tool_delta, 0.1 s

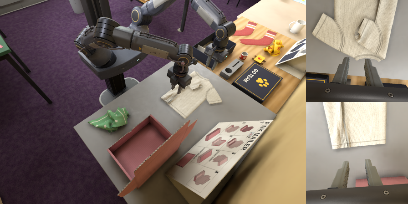R 132 658 513, 0 100 0, 68 0 -73, 30. L 343 659 684, 0 100 0, -69 0 73, 29. Base. Camera 832, 1 83 55, 100 -2 0

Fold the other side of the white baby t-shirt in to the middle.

R500503502 L501497502499500500500 B534500500
